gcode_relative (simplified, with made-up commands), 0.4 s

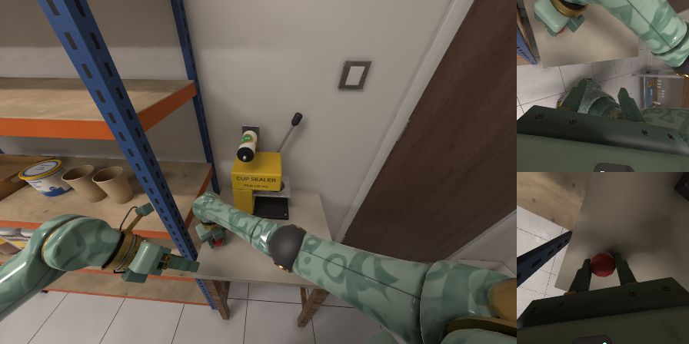R 555 -19 21, 0 0 -100, 24 -97 1, 40. L 399 59 226, -6 -62 -78, -66 -56 50, 58. Base. Head -22 38. Camera 162 -32 647, 73 -29 -62, -37 -93 0

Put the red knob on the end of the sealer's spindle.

T1 G91 G1 X0.7 Y-3.5 Z27.8 A-1.4 B-2.1 C0.0 S34.8
